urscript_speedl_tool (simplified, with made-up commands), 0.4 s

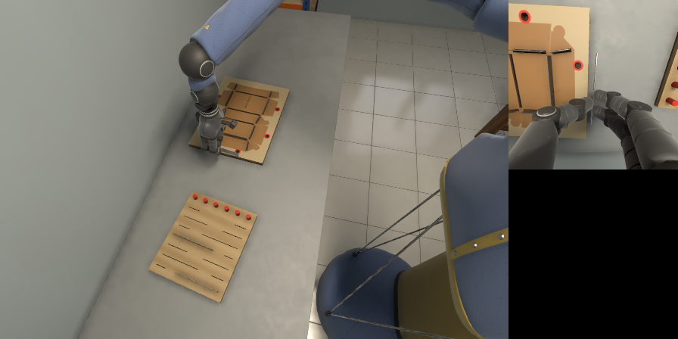R -166 824 584, -3 100 1, -33 0 -94, 0, tips 0 -11 176, 15 9 178, -15 9 178. Base. Camera 904, -3 86 50, 100 4 0

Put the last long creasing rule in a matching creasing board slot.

speedl(in_tool([-0.010, -0.266, 0.009, -0.01, -0.04, -0.04]), a=5)
rq_move(255)
set_thumb([0.000, 0.000, 0.000])
set_index([0.000, 0.000, 0.000])
set_middle([0.000, 0.000, 0.000])
set_base([0.000, 0.000, 0.000])
